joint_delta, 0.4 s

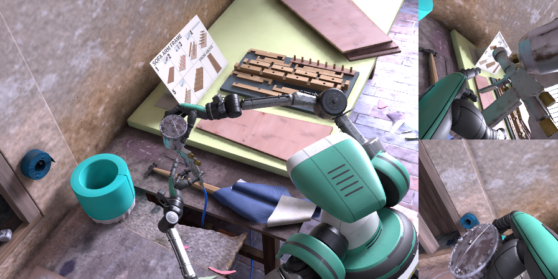R joints 153 12 -109 68 105 -17 85, 707 160 417, 16 90 -41, 96 -4 28, 77, tips 17 -16 122, 24 75 129, 4 76 126, -20 75 124, -39 67 112. L joints 77 62 -39 97 137 -41 43, 639 155 249, -13 -99 7, -97 14 18, 96, tips 18 -6 124, 25 -135 107, 4 -147 109, -12 -86 122, -28 -88 109. Torso joints 60. Base. Camera -199 782 1445, 53 -46 -71, -74 -67 -12

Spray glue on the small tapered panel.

R499502509499510485491484t498530505i499485498m501488497r503488497l506491499 L517486476532459541543500t500501500i500499499m500500500r500500500l500500500 B500500500
